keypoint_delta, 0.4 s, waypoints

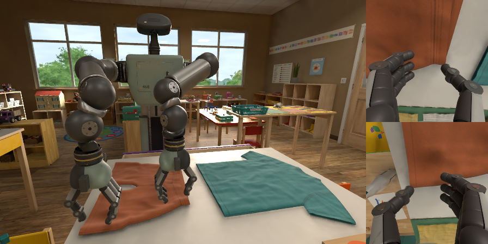R -224 334 392, 0 100 0, 98 0 19, 50, tips 0 -34 145, 23 33 147, 0 34 147, -23 33 147. L -24 338 488, 0 100 1, 98 0 19, 51, tips 0 36 145, 23 -32 147, 0 -32 147, -23 -32 147. Base. Camera 1167, 0 23 97, 100 0 0

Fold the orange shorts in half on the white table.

R502514499501500499501500499t500500500i500501500m500500500r500500500 L499515500495500498504500499t500498500i500500500m500500500r500500500 B500500500
